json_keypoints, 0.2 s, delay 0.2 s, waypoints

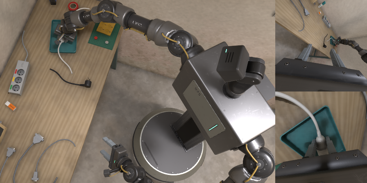R 422 -783 31, 20 -25 -95, 66 -68 32, 32. L 505 -94 240, 23 -84 -49, -44 -54 72, 62. Camera 605 97 1617, -25 -24 -94, -87 48 10
{"right": {"points": [398.0, -753.4, 144.7, 405.0, -765.8, 22.8, 439.0, -801.0, 39.3]}, "left": {"points": [477.9, 6.5, 298.7, 487.1, -116.6, 269.2, 523.5, -72.1, 210.1]}}

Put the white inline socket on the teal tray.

{"right": {"points": [397.4, -752.7, 141.3, 399.3, -759.8, 16.9, 443.8, -805.9, 38.5]}, "left": {"points": [477.8, 6.2, 299.3, 487.1, -116.7, 269.1, 523.6, -71.9, 210.3]}}
